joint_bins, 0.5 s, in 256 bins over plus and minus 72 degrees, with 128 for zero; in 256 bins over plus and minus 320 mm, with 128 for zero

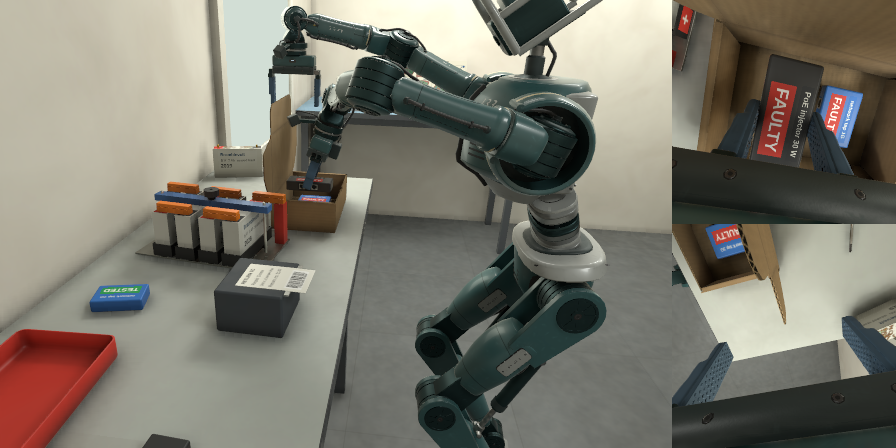R joints 118 21 -109 46 -65 102 -67, 591 -222 262, 0 0 -100, 100 0 0, 110. L joints 109 8 -108 87 -89 73 -101, 510 -19 101, 31 1 -95, 1 -100 -1, 47. Torso joints 334. Base. Camera 295 1107 460, 12 -92 -38, -99 -14 2

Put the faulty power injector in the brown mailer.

128 128 128 128 128 128 128 255 117 126 120 126 117 118 133 87 128 128 128 128
